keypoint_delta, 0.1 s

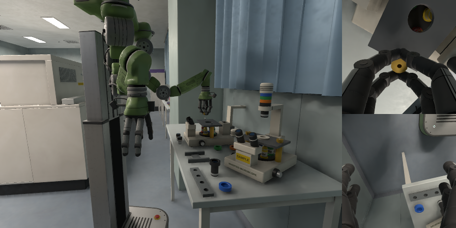R -104 189 553, 0 100 0, 14 0 99, 126, tips 18 -74 147, 18 74 147, -18 74 147, -18 -74 147. L 235 210 1233, 0 100 0, -81 0 -58, 0, tips 19 6 146, 18 -2 146, -18 -4 146, -18 3 146. Base. Camera 1195, 0 17 99, 100 2 0

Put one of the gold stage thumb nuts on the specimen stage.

R500500500 L501512501t500489495i500516491m500516492r500484491 B500500500
